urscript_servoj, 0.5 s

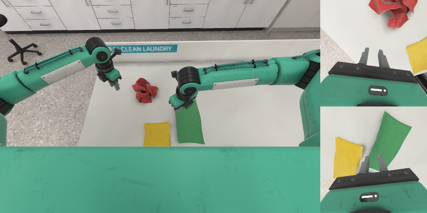R joints 78 35 -100 124 69 -82 58, 430 -93 940, 6 1 -100, 55 -83 3, 26. L joints 62 47 -71 108 72 -94 18, 547 230 956, -1 0 -100, -62 -78 0, 29. Torso joints 718. Base. Head 0 60. Camera 122 0 1492, 50 0 -87, 0 -100 0
servoj([1.3695, 0.6024, -1.7398, 2.1650, 1.2052, -1.4281, 1.0195]) # right
rq_move(194) # right
servoj([1.0807, 0.8184, -1.2343, 1.8796, 1.2508, -1.6388, 0.3201]) # left
rq_move(187) # left
set_torso([0.718])
set_base([0.000, 0.000, 0.0000])
set_head([0.0007, 1.0487])

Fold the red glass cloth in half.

servoj([1.3275, 0.5029, -1.7453, 2.1552, 1.0380, -1.4447, 1.2105]) # right
rq_move(201) # right
servoj([1.1160, 0.7394, -1.2690, 1.7105, 1.2428, -1.6015, -0.0874]) # left
set_head([0.0008, 1.0463])
